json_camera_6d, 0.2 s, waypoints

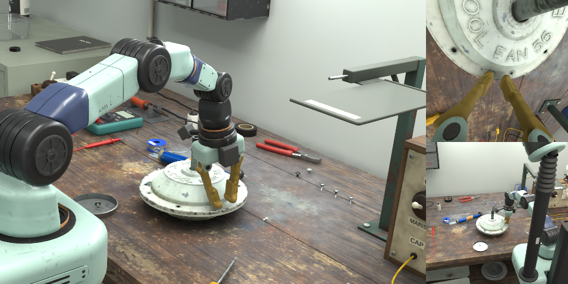R 19 103 1243, 8 89 44, 85 -29 43, 15. Camera 599, 7 -93 -35
{"arm": {"position": [0.019, 0.103, 1.243], "rotation": [-0.517, -0.337, 0.787, 0.852, -0.294, 0.434], "gripper": 0.015}}

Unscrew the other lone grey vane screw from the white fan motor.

{"arm": {"position": [0.023, 0.109, 1.239], "rotation": [-0.516, -0.336, 0.788, 0.853, -0.281, 0.439], "gripper": 0.016}}
